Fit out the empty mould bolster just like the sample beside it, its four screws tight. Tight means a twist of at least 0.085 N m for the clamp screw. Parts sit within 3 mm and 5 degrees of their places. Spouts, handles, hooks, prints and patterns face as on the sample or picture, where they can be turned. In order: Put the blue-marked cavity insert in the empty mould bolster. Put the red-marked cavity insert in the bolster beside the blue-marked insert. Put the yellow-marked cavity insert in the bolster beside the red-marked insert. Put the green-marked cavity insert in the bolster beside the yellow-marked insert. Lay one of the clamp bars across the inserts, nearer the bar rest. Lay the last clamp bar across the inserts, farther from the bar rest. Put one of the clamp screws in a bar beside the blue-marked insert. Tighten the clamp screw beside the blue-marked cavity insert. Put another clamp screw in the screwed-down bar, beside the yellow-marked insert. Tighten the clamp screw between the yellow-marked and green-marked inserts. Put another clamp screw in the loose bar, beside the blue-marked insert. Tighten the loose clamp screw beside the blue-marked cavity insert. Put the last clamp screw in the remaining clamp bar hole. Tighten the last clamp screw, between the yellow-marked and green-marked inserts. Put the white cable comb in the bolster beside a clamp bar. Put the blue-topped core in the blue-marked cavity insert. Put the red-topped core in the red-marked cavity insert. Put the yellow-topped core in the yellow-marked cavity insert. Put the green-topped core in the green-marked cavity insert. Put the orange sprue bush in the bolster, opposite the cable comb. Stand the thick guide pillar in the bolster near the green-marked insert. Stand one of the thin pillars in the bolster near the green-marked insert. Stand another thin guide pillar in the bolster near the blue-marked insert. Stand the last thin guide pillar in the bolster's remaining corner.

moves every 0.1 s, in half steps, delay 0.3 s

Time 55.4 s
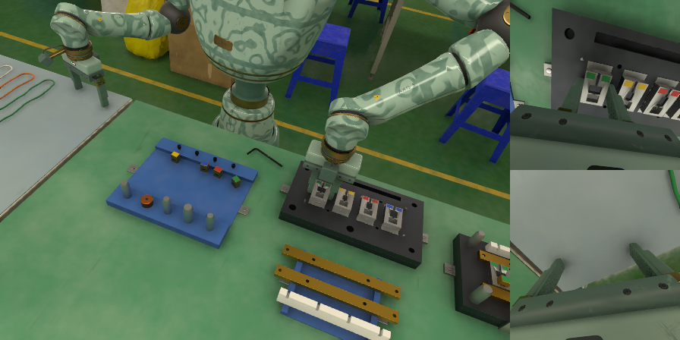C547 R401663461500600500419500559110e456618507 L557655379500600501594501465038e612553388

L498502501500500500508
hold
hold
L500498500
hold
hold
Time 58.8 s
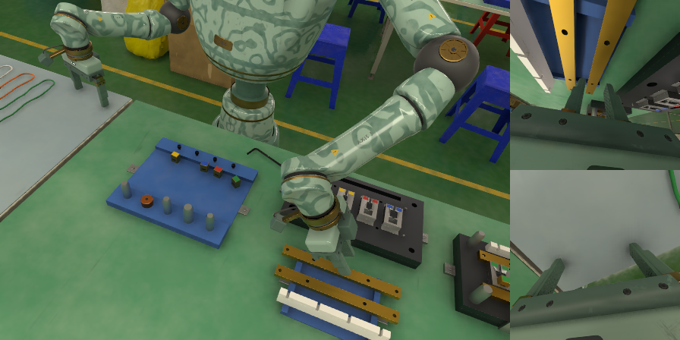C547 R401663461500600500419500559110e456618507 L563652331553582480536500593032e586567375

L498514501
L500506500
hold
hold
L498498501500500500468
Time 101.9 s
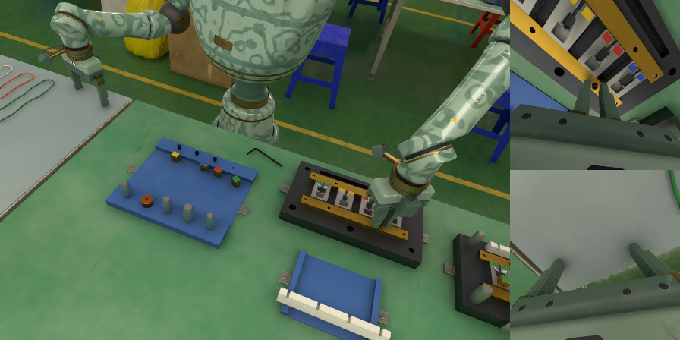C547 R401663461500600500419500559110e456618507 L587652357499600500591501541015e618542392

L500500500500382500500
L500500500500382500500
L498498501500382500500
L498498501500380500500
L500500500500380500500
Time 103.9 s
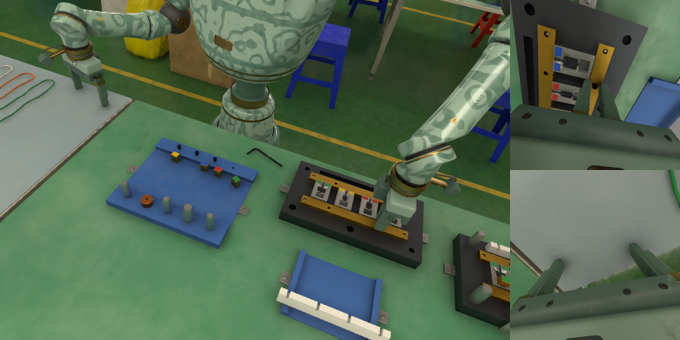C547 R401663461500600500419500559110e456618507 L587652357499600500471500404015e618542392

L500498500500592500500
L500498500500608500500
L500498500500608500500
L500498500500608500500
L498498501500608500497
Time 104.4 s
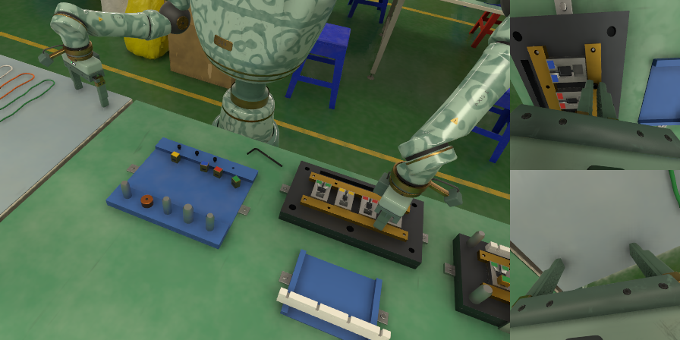C547 R401663461500600500419500559110e456618507 L587652357499600501426500432009e618542392

L498498501500608500500
L498498501500608500500
L500498500500608500500
L501498502500606500500
L501498502500606500500
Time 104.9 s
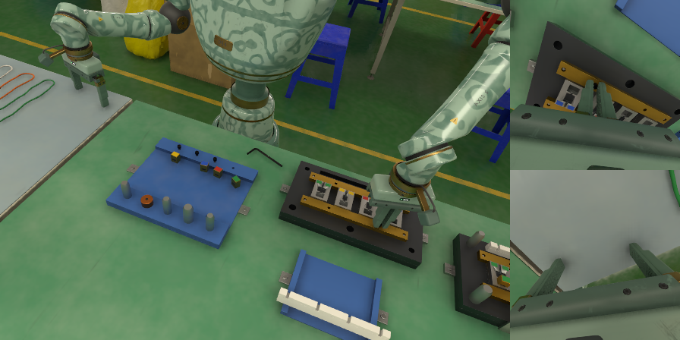C547 R401663461500600500419500559110e456618507 L587652357499600500404499527008e618542392

L501498502500608500500
L500498500500610500500
L500498500500608500500
L500498500500608500500
L500498500499608498500
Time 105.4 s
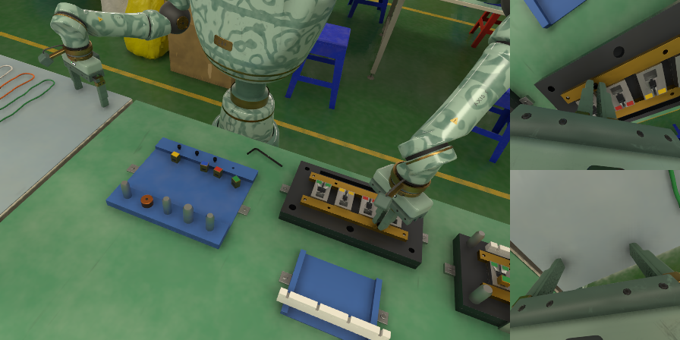C547 R401663461500600500420500559110e456618507 L586652357499600500472499596008e618542392

L500498500499608498500
L500498500500608500500
L500498500500608500500
L500498500500604500500
L500498500500596500500
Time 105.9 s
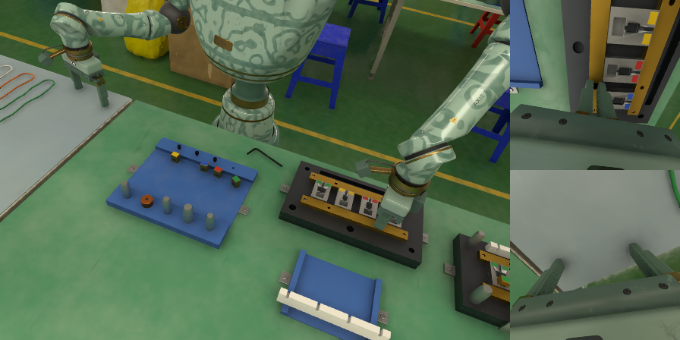C547 R401663461500600500419500559110e456618507 L586652357499600500566500575008e618542392

L500498500500582500500
L500498500500548500500
hold
hold
hold
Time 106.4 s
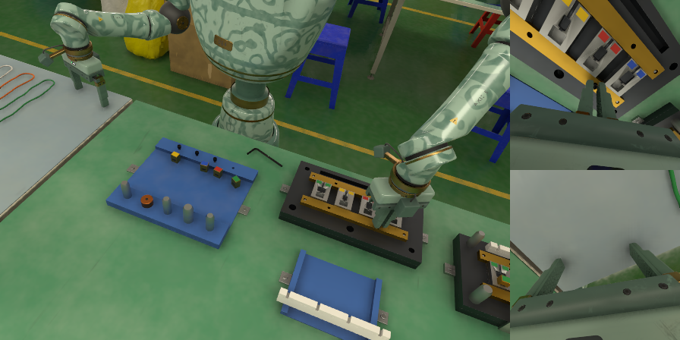C547 R401663461500600500419500559110e456618507 L587652357500600501600500507008e618542392

L500498500500500500505
hold
hold
hold
hold
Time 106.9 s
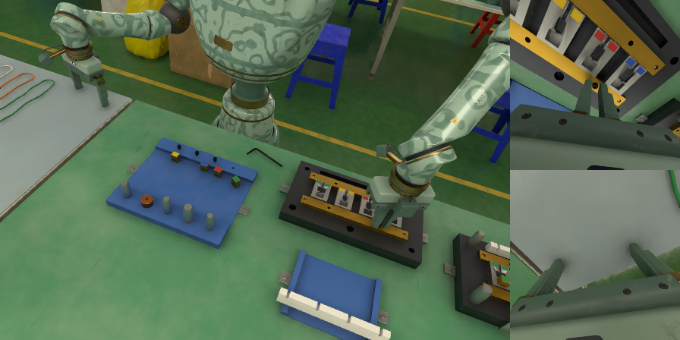C547 R401663461500600500419500559110e456618507 L586652357499600501600500507013e618542392

hold
L500500500
L500498494
L502498493
L502500496
L500502500
L498504501
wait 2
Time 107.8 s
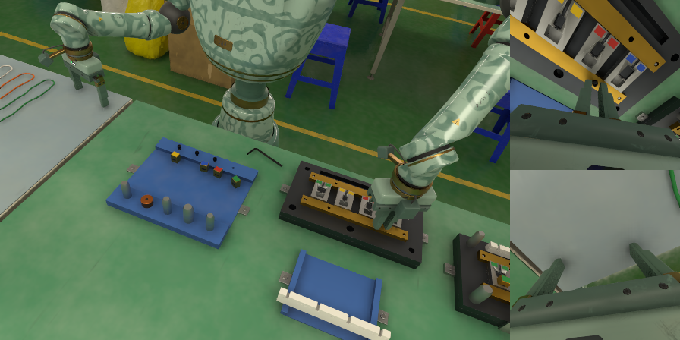C547 R401663461500600500419500559110e456618507 L587652356500600501600500507013e618542392

L500500500
hold
hold
L500500500500500500487
hold
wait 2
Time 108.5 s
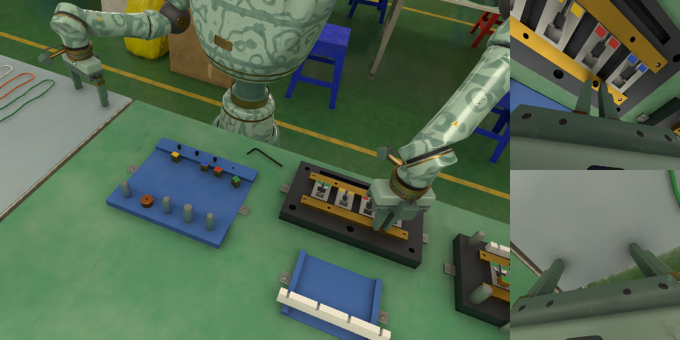C547 R401663461500600500419500559110e456618507 L587653356499600501600500507013e618543392

hold
L501500502
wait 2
L498500501500522500500
L498500501500544500500
L498500501500552500500
L498500501500552500500
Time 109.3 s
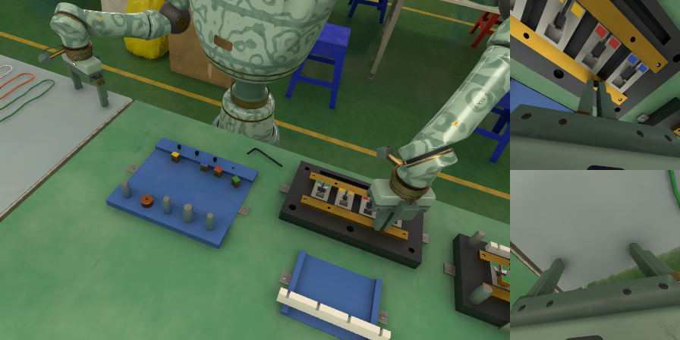C547 R400663461500600500420500559110e456618507 L587653356499600501600501505008e618543392

L498500501500548500500
L498500501500542500500
L498500501500526500500
hold
hold
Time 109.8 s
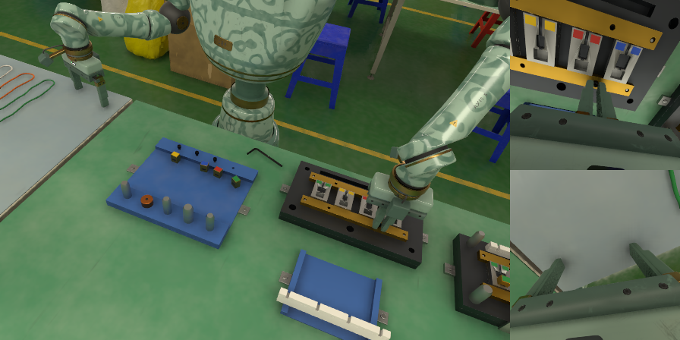C547 R401663461500600500419500559110e456618507 L586653356499600500592501461008e618543392

L501500502500508500500
L501500502500514500500
L501500502500516500500
L500500500500514500500
hold
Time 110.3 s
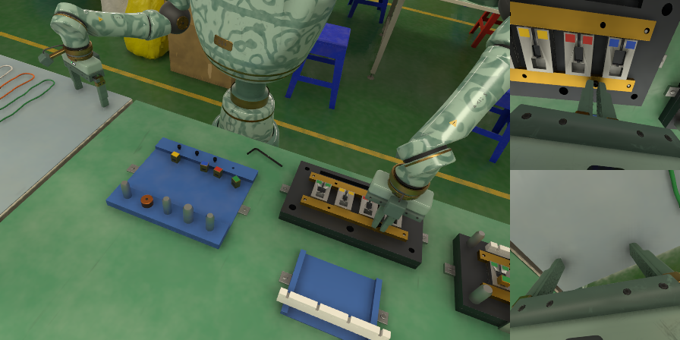C547 R401663461500600500419500559110e456618507 L586653356499600500588501452008e618543392

L500500500500504500500
hold
hold
L500500500500502500510
L500500500500502500506
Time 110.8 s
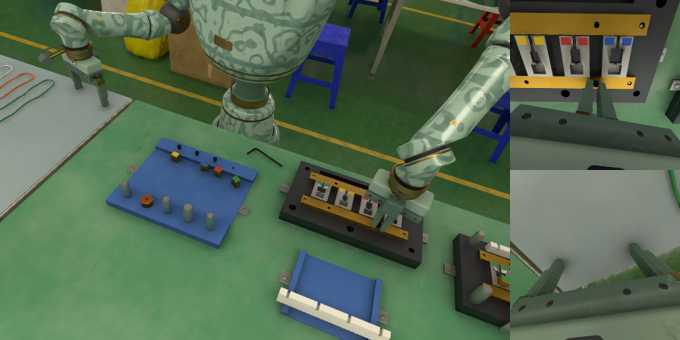C547 R401663461500600500419500559110e456618507 L586653356499600500584501446008e618543392

hold
hold
hold
hold
hold
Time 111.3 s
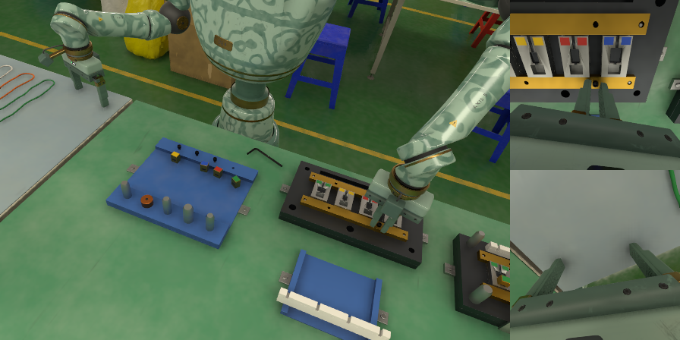C547 R401663461500600500419500559110e456618507 L586653356499600500584501445014e618543392

hold
L501488502
L500470503
L481460511500492500500
L448458525500476500500
L424466538500452500500
L414480544500422500500
L411492546500402500500
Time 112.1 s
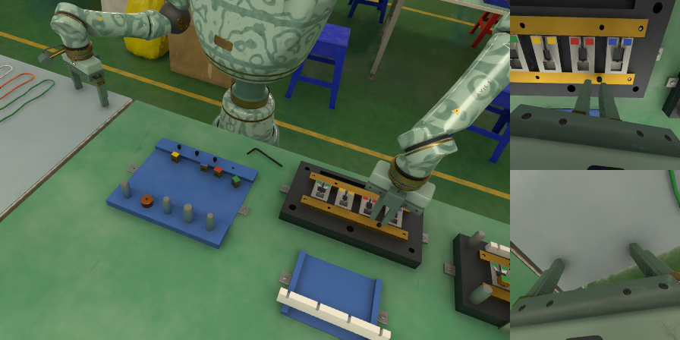C547 R401663461500600500419500559110e456618507 L581645359499600500588501452014e618537392

L414498544500396500500
L415500542500394500500
L415500542500394500500
L415500545500392500500
L415500545498394501500
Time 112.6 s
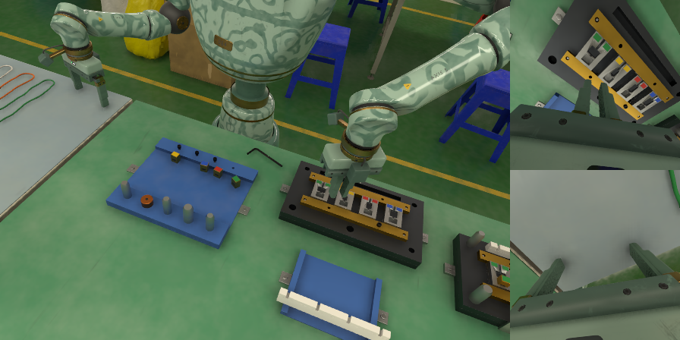C547 R401663461500600500419500559110e456618507 L558643370500600500594500534014e617551392

L417502544498394501500
L415502542500394500500
L415500542501394502500
L414500544501394502500
L417500544500394500500
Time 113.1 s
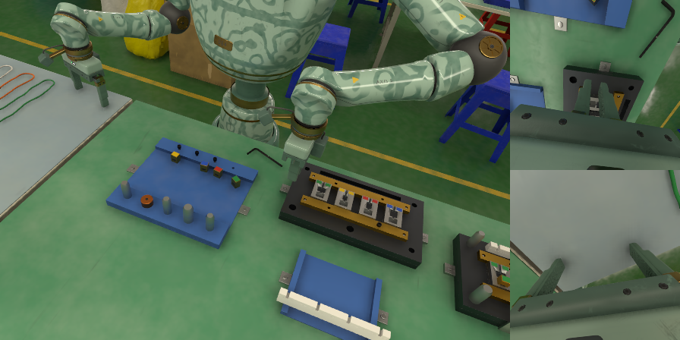C547 R401663461500600500419500559110e456618507 L535643382500600500523500597014e606575391

L417500544500394500500
L415502542500396500500
L415504542501400502500
L421510543501416502500
L429518539500442500500e426538518
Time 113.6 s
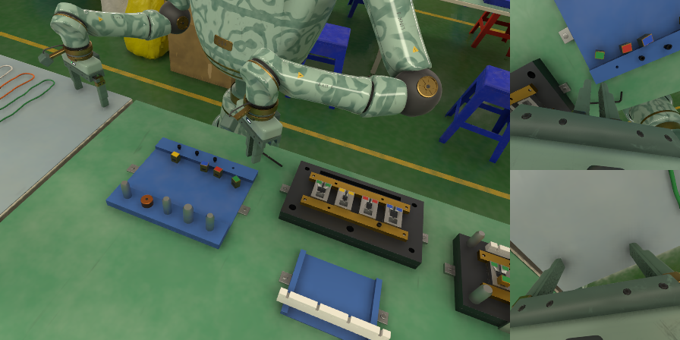C547 R401663461500600500419500559110e456618507 L512643394500600500433500574014e584592390

L446524529500468500500e444534524
L466526518
L484524509
L494516502
L501508502498500501500
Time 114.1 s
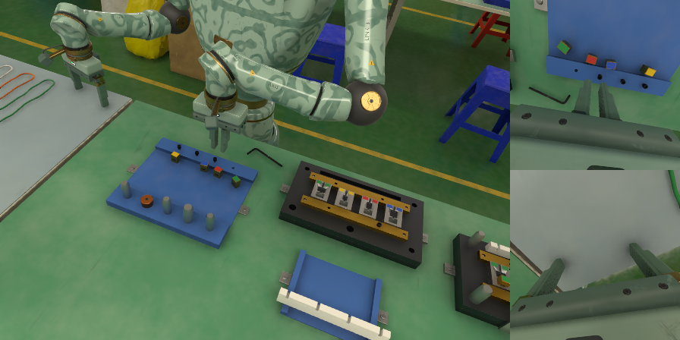C547 R400663461500600500420500559110e456618507 L495648403500600501407500536014e567601394

L501502502
hold
hold
L500510500500500500506
L502522499
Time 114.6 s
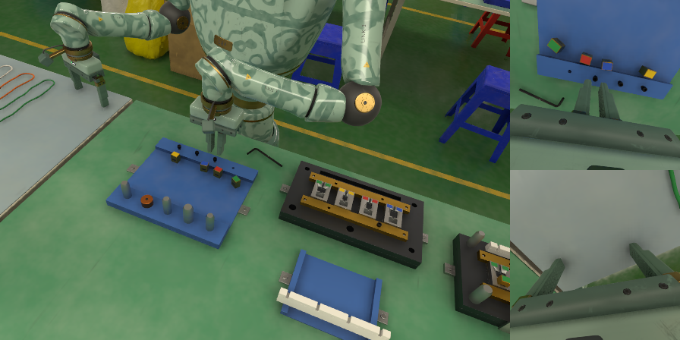C547 R401663461500600500419500559110e456618507 L494650403499600500407500535014e566602395

L500526500
L500524500
L500520500
L500514500501500502500
hold
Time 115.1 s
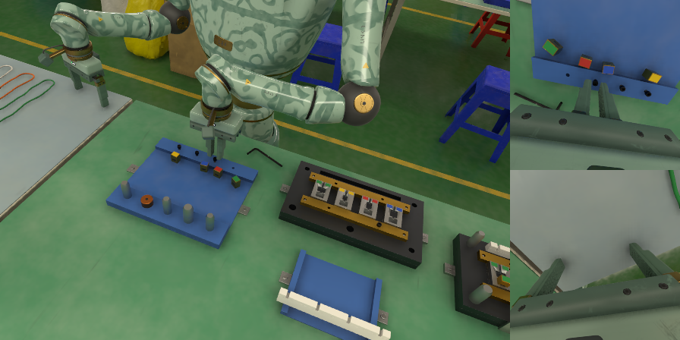C547 R401663461500600500419500559110e456618507 L494656403500600500406500535014e567603397

hold
hold
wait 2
L500500500500500500480
hold
hold
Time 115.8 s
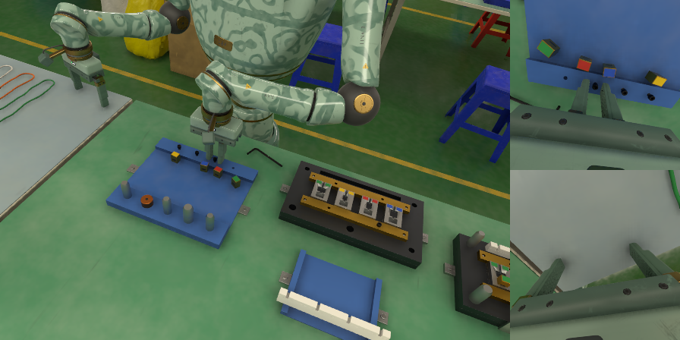C547 R401663461500600500419500559110e456618507 L494657403499600501406499535020e567603398

hold
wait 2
L501482502
L503460500
L509438495500498500500
L518428490502494499500
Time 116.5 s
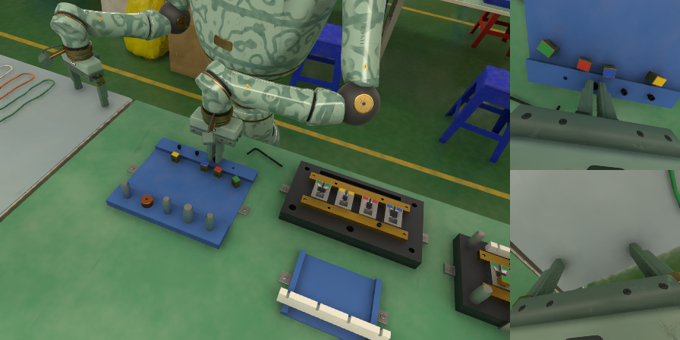C547 R401663461500600500419500559110e456618507 L494656403499600501406499535008e567603397

L539442478500482497500
L558468469500470497500
L560484468500464500500e561476495
L553492473500462500500
L549496474499462498500
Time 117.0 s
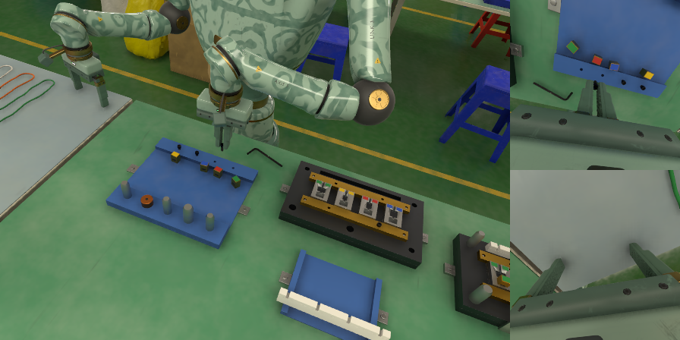C547 R400663461500600500419500559110e456618507 L502642399499600500403499523008e574596390

L546498474500462500500
L546498474500460500500
L549500474500460500500
L548500476500462500500
L548498476500464500500
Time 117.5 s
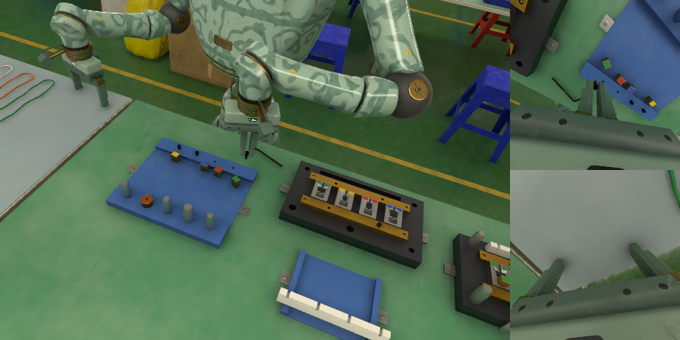C547 R400663461500600500419500559110e456618507 L515641391499600500401499487008e588589390

L548498476499462498500
L549500474499462498500e542472509
L546500474500462500500
L546500474500462500500
L548498476500462500500
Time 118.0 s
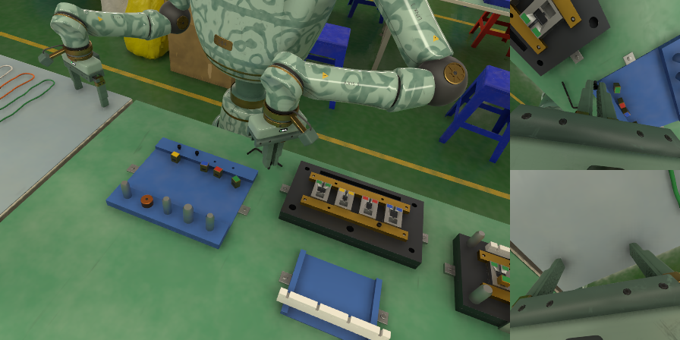C547 R401663461500600500419500559110e456618507 L528641384499600500412499453008e601581391

L548498476500462500500
L548500476500462500500
L549500474500462500500
L548502473500462500500
L548502473500464500500
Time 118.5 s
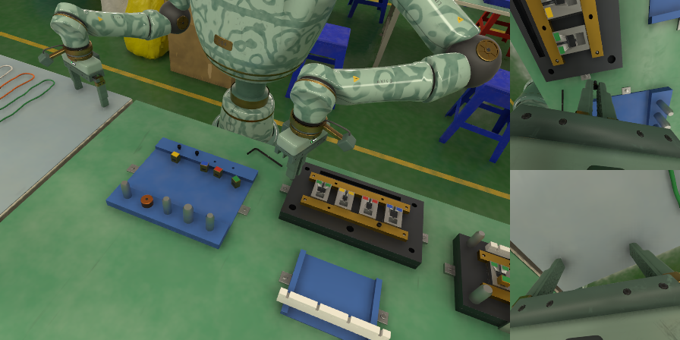C547 R401663461500600500419500559110e456618507 L541641378499600500435500424008e610570393

L551506473500466500500
L555508472500470500500
L549516474499480498500
L539520481
L522518489500498500500
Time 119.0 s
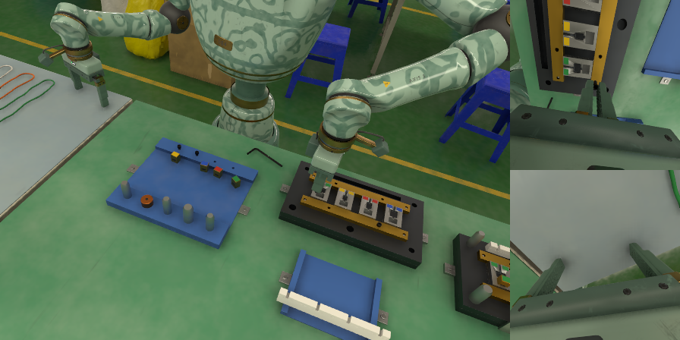C547 R401663461500600500419500559110e456618507 L555642370499600500463500407008e616556393

L507514496
hold
hold
hold
L501502502
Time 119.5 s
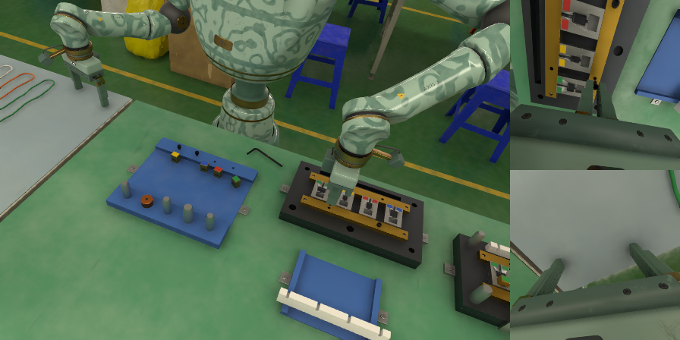C547 R401663461500600500419500559110e456618507 L560646367499600500467500406008e617554393

L501506502501500502500
L501510502
L501508502
L501508502
L500508500
L500510500
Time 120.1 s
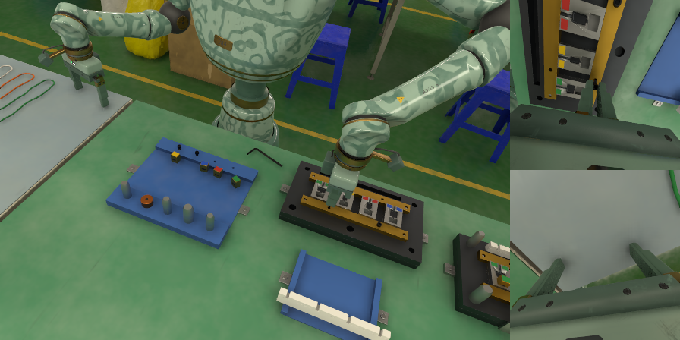C547 R401663461500600500419500559110e456618507 L560648367499600501467500406008e617555393

L500510500
L500510500
L500510500
hold
L498502501
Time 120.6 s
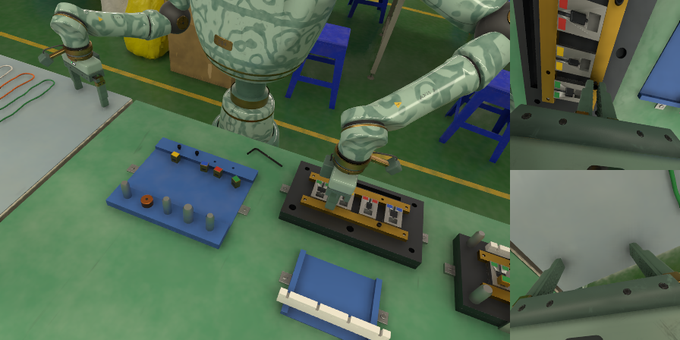C547 R401663461500600500419500559110e456618507 L560651367499600501467500406008e617558394

hold
hold
L500500503500548500500
L501500502499598498500
L501500502499616498500
L501500502500620500500
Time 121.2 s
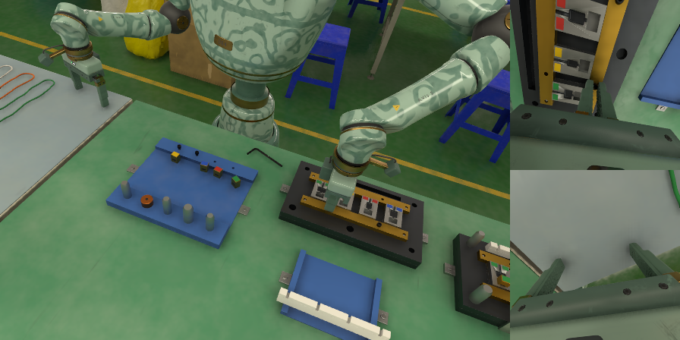C547 R401663461500600500419500559110e456618507 L560652367499600501463500407008e617559394

L501500502500620500500
L501500502500618500500
L500500500500618500500
L500500500499620498500
L500500500499618498500
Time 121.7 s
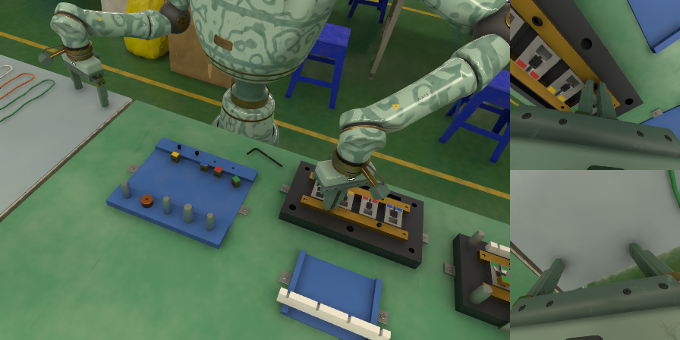C547 R401663461500600500419500559110e456618507 L560652367499600500400499490008e616558394

L500500500502618499500
L500500500502618499500
L501500502499620498500
L501500502499620498500
L501500502500618500500
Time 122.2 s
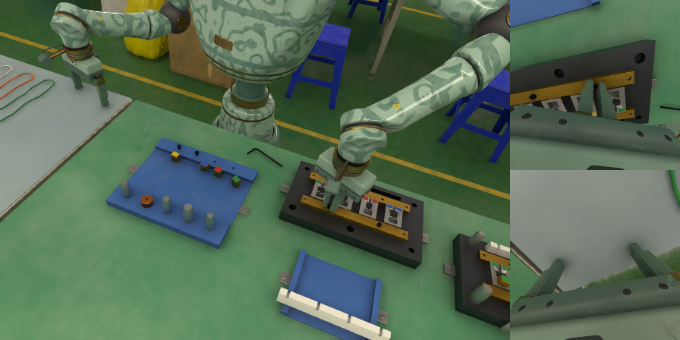C547 R401663461500600500419500559110e456618507 L560652367499600500447499585008e616558393

L500500503500618500500
L500500503500618500500
L500500503500620500500
L500500503499620498500
L500500503499618498500
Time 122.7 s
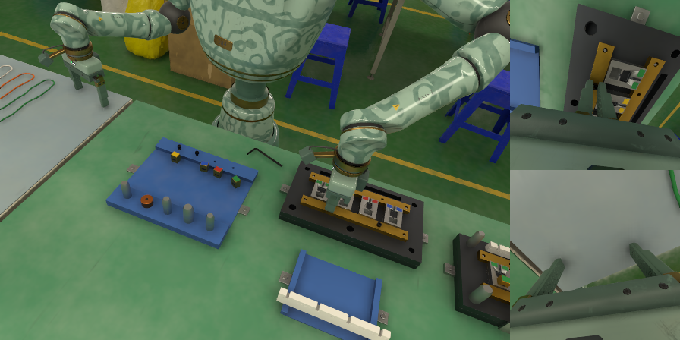C547 R401663461500600500420500559110e456618507 L560652367499600500553501585008e616557393

L500500503502618499500
L501500502502620499500
L501500502500616500500
L501500502500606500500
L501500502499590498500
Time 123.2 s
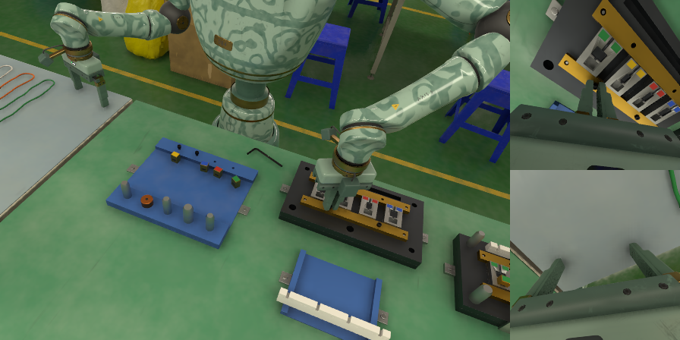C547 R401663461500600500419500559110e456618507 L560652367499600500600501490008e616557392

L501500502499554498500
hold
hold
hold
L503500503500450500510
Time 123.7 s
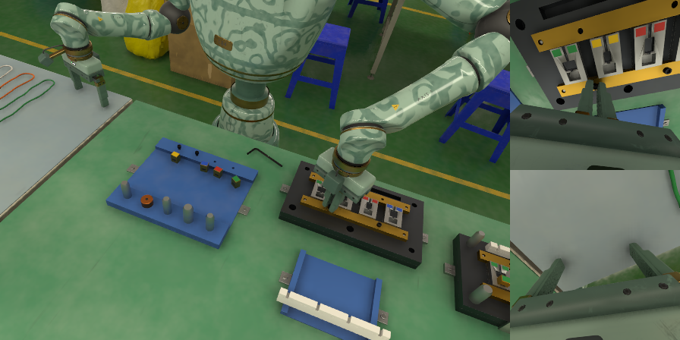C547 R401663461500600500419500559110e456618507 L560652367499600500566501425008e616557392

L503500503500400500507
L500500503500382500500
L499498498500380500500
L499498498500380500500e502510506
L500498500500382500500
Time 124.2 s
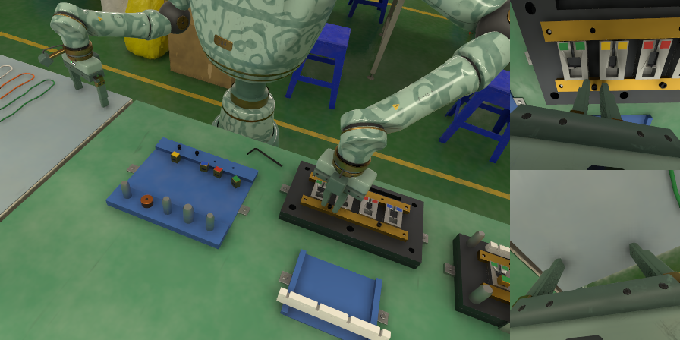C547 R401663461500600500419500559110e456618507 L561652367499600500593501462015e616557392

L501500502500382500500
L500498500500382500500
L500498500500380500500
L500498500500380500500
L500498500500382500500
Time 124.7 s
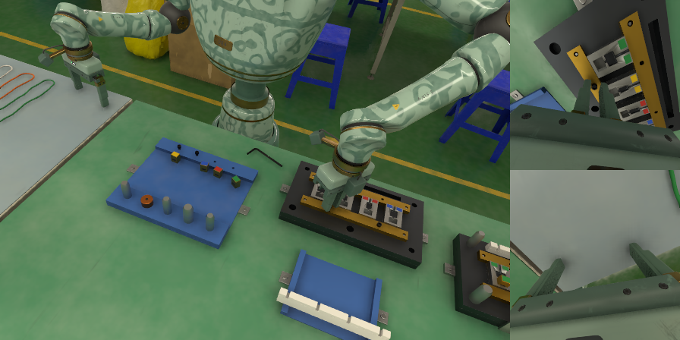C547 R401663461500600500419500559110e456618507 L560652367499600500575500566015e616558393

L500500500500382500500
L500500500500382500500
L501500502500382500500
L501498502500382500500
L500498500498380501500
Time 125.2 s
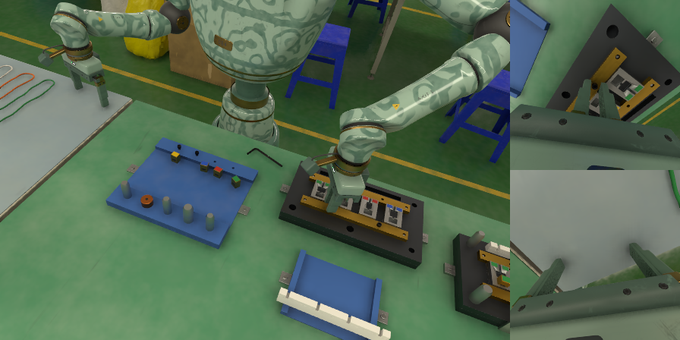C547 R401663461500600500419500559110e456618507 L560652367499600500474500596015e616558393

L500500500498380501500
L500500500501382502500
L498500501501382502500
L498500501500380500500
L500498500500382500500
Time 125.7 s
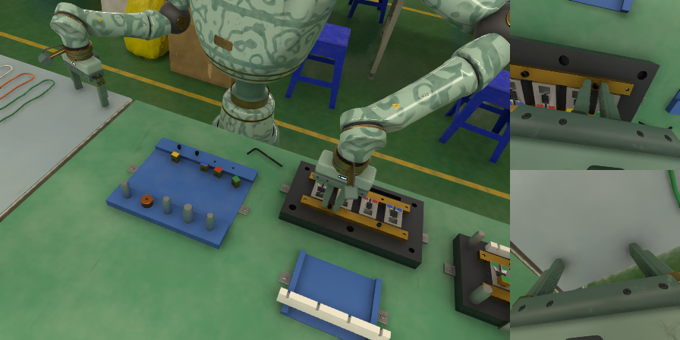C547 R401663461500600500419500559110e456618507 L561652367499600500402499519015e616558394

L500498500500384500500
L501500502500392500500
L501500502500410500500
L500500500498448501500
L500500500498482501500
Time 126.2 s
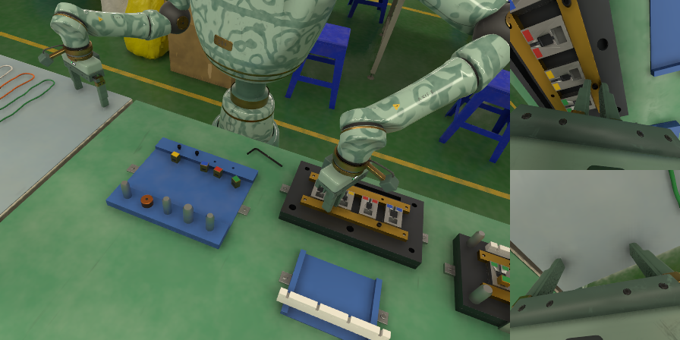C547 R401663461500600500419500559110e456618507 L560652367500600500438500421015e616559394

hold
hold
L498498501500550500485
L498498501502600499500
L500498503502618499500
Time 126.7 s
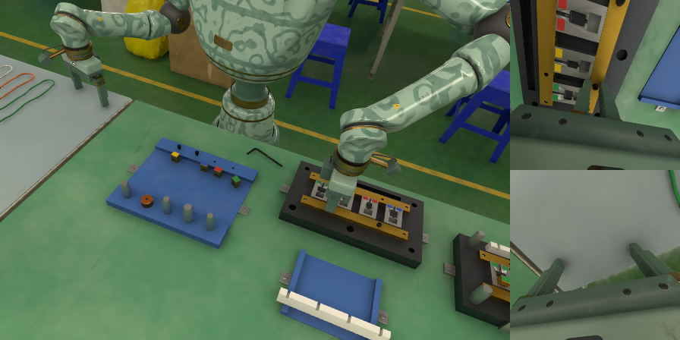C547 R401663461500600500419500559110e456618507 L561652367499600500467499406015e617558394

L500498503500620500500
L500498503500618500500
L500498503500618500500
L501498502500618500500
L501498502502618499500
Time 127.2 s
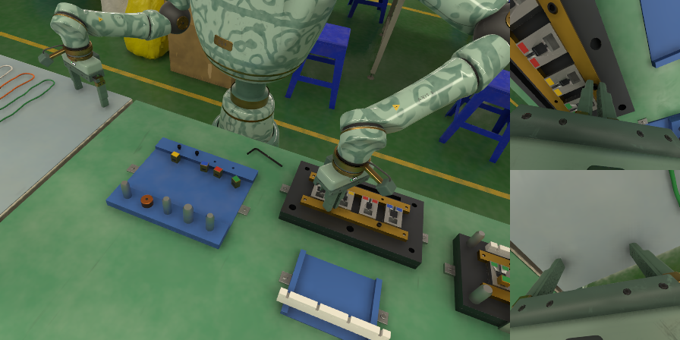C547 R401663461500600500419500559110e456618507 L560652367499600500405499469009e616558393

L501498502499618498500
L501498502499620498500
L501498502499620498500
L501500502502618499500
L501500502502618499500
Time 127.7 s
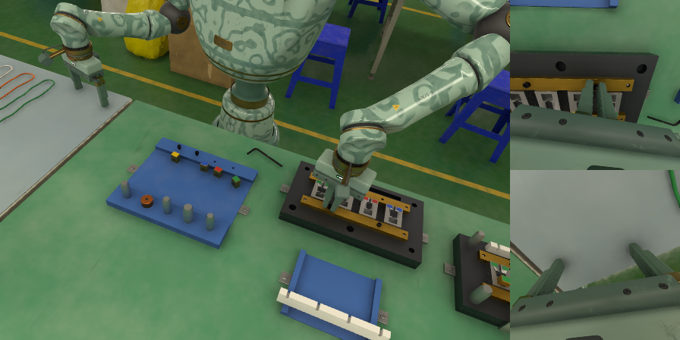C547 R401663461500600500419500559110e456618507 L560652367499600500430499571008e616557393

L501500502499618498500
L501500502499618498500
L501500502500620500500
L501500502500620500500
L501500502500618500500
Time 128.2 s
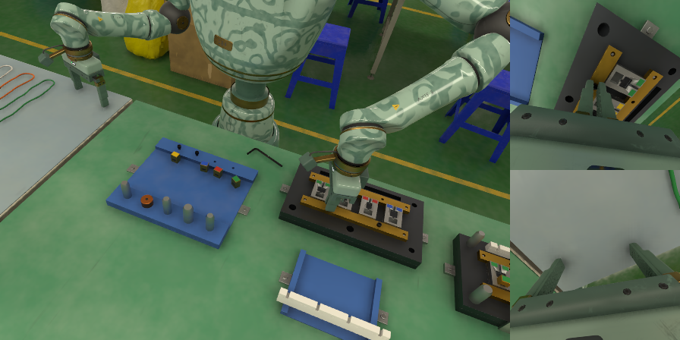C547 R400663461500600500419500559110e456618507 L560652367499600500532500595008e616557393

L501500502499618498500
L501500502499618498500
L501500502500618500500
L501500502500618500500
L501500502500606500500
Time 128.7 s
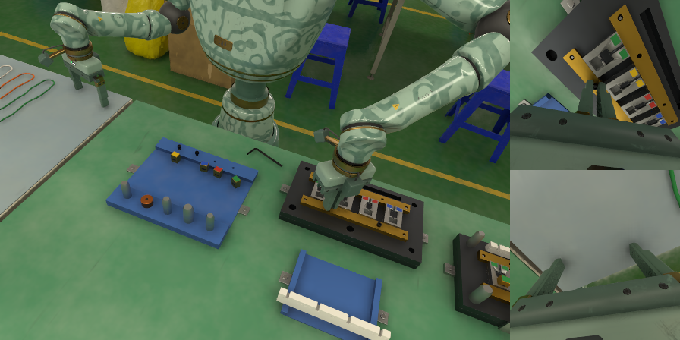C547 R401663461500600500419500559110e456618507 L560652367499600500599501513008e616557392

L501500502502590499500
L501500502500554500500
L501500502500518500500
hold
hold
